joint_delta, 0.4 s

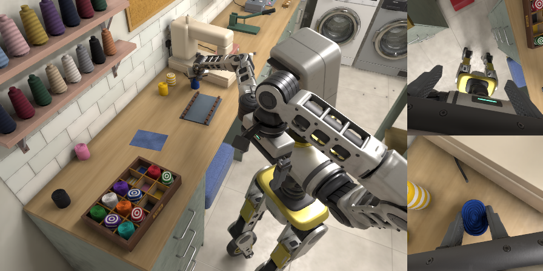R joints 89 122 -119 54 -96 40 44, -50 -856 55, -11 -53 -84, -98 19 0, 37. L joints 157 26 -102 93 -29 105 -111, 267 83 482, 0 0 -100, 0 -100 0, 110. Torso joints 470. Base. Camera 582 379 993, -34 -61 -71, -88 48 1

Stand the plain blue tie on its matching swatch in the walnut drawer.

R483504520509500508503499 L500501500501500500500500 B500500500
